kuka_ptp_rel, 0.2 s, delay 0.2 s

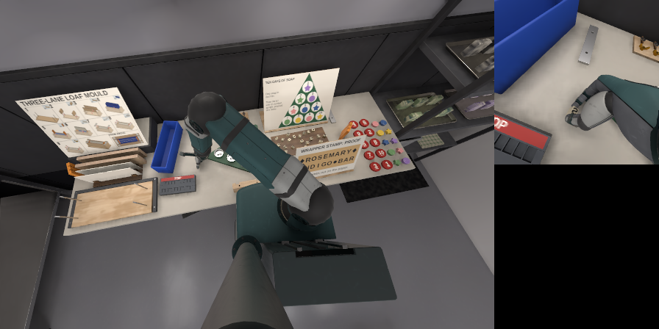R joints -51 62 102 -2 62, 359 430 20, -42 32 -85, 89 -2 -46, 5, tips 15 32 124, 16 60 125, 7 44 63. Torso joints 827. Base. Head -3 68. Camera -3 171 893, 37 -2 -93, -5 -100 0

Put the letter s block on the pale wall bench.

GRIP(2.7)
SET_thumb({thumb_x -0.6, thumb_y -10.1, thumb_z 2.3})
SET_index({index_x -1.3, index_y 8.6, index_z 3.0})
